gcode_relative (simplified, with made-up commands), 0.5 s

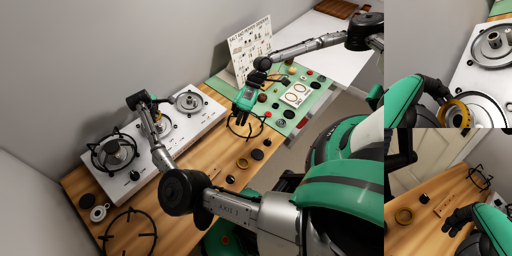R 347 -115 184, -1 -1 -100, -26 97 0, 40, tips 15 19 125, 24 74 126, 7 75 126, -10 41 66, -21 39 59. L 636 126 159, -1 -1 -100, -77 64 0, 50, tips 16 -14 124, 24 -79 125, 7 -79 125, -10 -43 56, -22 -42 51. Base. Camera 157 390 790, 40 -43 -81, -71 -71 2

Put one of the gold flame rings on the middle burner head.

T1 G91 G1 X0.0 Y0.0 Z0.0 A0.0 B0.0 C0.0 S40.0
T2 G91 G1 X1.1 Y1.2 Z-8.9 A0.7 B-0.7 C0.0 S35.4
